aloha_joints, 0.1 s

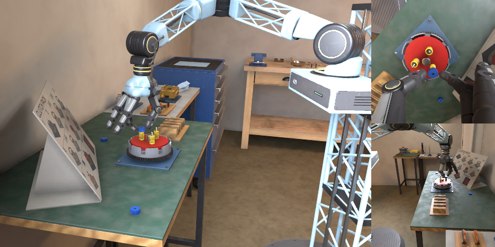R joints 45 72 71 103 104 -67 -160, 732 2 974, 2 0 -100, 85 53 2, 30, tips 0 -28 176, 30 108 170, 0 25 178, -30 108 170. Torso joints 630. Base. Camera 664 1191 1353, -7 -95 -30, -100 6 3
[0.790, 1.253, 1.239, 1.795, 1.815, -1.176, -2.790, 0.19, 0.000, -0.028, 0.176, 0.030, 0.108, 0.170, 0.000, 0.025, 0.178, -0.030, 0.108, 0.170, 0.630, 0.000, 0.000, 0.000]

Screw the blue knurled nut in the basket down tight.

[0.789, 1.257, 1.234, 1.794, 1.810, -1.173, -2.789, 0.20, 0.000, -0.028, 0.176, 0.030, 0.119, 0.162, 0.000, 0.026, 0.178, -0.030, 0.121, 0.160, 0.630, 0.000, 0.000, 0.000]
